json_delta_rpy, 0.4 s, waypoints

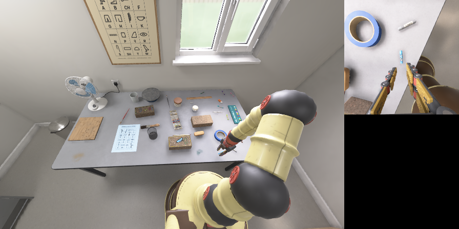R 349 -221 73, 0 0 -100, -92 -39 0, 30. Base. Head -3 53. Camera 50 185 993, 60 -3 -80, -5 -100 0

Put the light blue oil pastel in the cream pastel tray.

{"arm": {"position": {"x": 6.9, "y": -11.8, "z": -0.1}, "rotation": {"roll": 0.1, "pitch": 0.1, "yaw": -26.5}}, "base": {"forward": 0.1, "left": -0.1, "turn_left": 0.0}}
